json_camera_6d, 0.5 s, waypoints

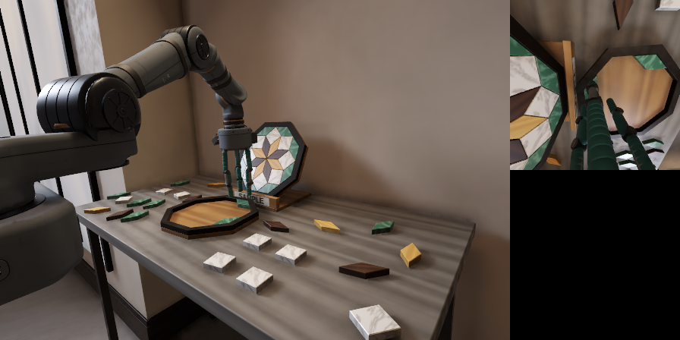R -48 65 906, 7 97 21, 3 21 -98, 50. Base. Camera 317, -6 -98 -21
{"arm": {"position": [-0.048, 0.065, 0.906], "rotation": [0.997, -0.078, 0.012, 0.028, 0.211, -0.977], "gripper": 0.050}, "base": [0.000, 0.000, 0.000]}

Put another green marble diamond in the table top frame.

{"arm": {"position": [-0.161, 0.096, 0.793], "rotation": [0.812, -0.178, 0.556, 0.580, 0.137, -0.803], "gripper": 0.056}, "base": [0.000, 0.000, 0.000]}
